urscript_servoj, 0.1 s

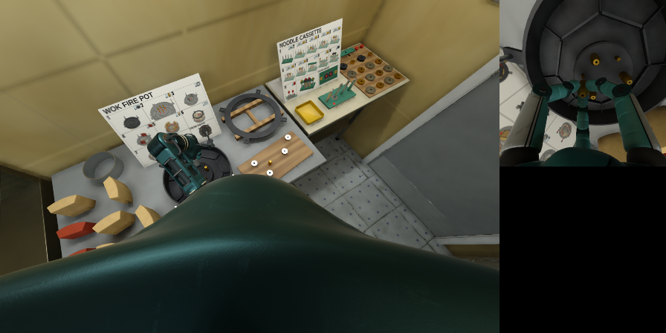R joints -42 19 94 -38 -96 -119, 442 231 96, 1 0 -100, -87 49 -1, 12, tips 0 -14 151, 12 7 151, -12 7 151. Torso joints 730. Base. Camera 90 -1 802, 41 -1 -91, -2 -100 0
servoj([-0.7276, 0.3378, 1.6457, -0.6626, -1.6825, -2.0788])
rq_move(235)
set_thumb([0.000, -0.014, 0.151])
set_index([0.012, 0.007, 0.151])
set_middle([-0.012, 0.007, 0.151])
set_torso([0.730])
set_base([0.000, 0.000, 0.0000])

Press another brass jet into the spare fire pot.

servoj([-0.7408, 0.3264, 1.6055, -0.6871, -1.6434, -2.0436])
rq_move(255)
set_thumb([0.000, 0.001, 0.143])
set_index([-0.007, -0.004, 0.139])
set_middle([0.008, -0.005, 0.138])
set_base([0.000, 0.000, -0.0001])
